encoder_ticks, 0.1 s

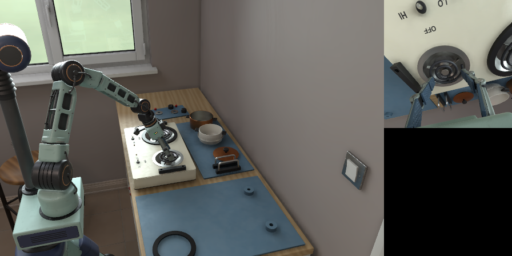R joints -69 32 -36 109 5 26 36, 493 297 103, 41 -1 -91, 0 100 -1, 81. Torso joints 353. Base. Camera 253 -1064 1009, 22 84 -49, 97 -25 0
1260,2410,1637,3285,2110,2347,2456,81,353,0,0,2048

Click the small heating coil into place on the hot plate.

1261,2409,1638,3290,2109,2345,2455,96,352,0,0,2048
